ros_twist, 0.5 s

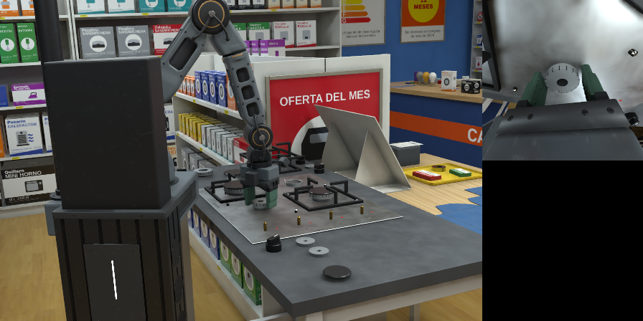R 164 -282 27, 0 0 -100, -47 -88 0, 61. Base. Camera -1248 -454 470, 96 15 -22, 14 -99 -5

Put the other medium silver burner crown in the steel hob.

twist: {linear: {x: 0.042, y: 0.026, z: 0.115}, angular: {x: 0.01, y: 0.01, z: 0.05}}
gripper: {position: 0.083}
cmd_vel: {linear: {x: 0.000, y: 0.000}, angular: {z: 0.000}}
